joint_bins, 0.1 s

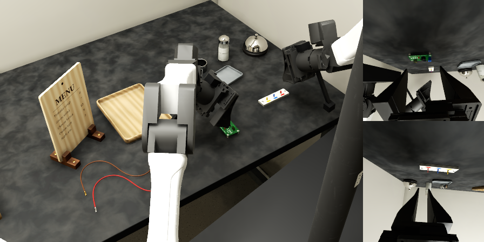R joints -26 -12 158 -21 77 -9, 364 -415 72, 81 -15 -57, 18 98 -1, 20. L joints 46 56 58 36 52 -45, 400 -171 51, -17 -71 -68, 98 -21 -2, 75. Camera -258 489 903, 57 -46 -68, -66 -75 -4

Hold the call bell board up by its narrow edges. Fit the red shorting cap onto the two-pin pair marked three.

128 128 128 128 128 128 69 128 128 129 127 128 126 255
